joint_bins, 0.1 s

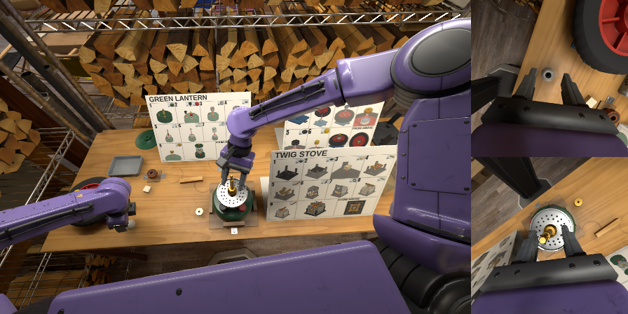R joints 126 18 43 110 -14 -61 94, 362 -38 186, -36 19 -91, 48 88 0, 47. L joints 110 75 37 132 -89 -97 8, 327 358 73, -5 34 -94, 99 12 0, 50. Torso joints 831. Base. Camera 120 -11 714, 54 -8 -84, -15 -99 0

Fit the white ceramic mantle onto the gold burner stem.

123 121 131 122 126 117 115 129 128 128 128 128 128 128 128 135 128 128 128 128
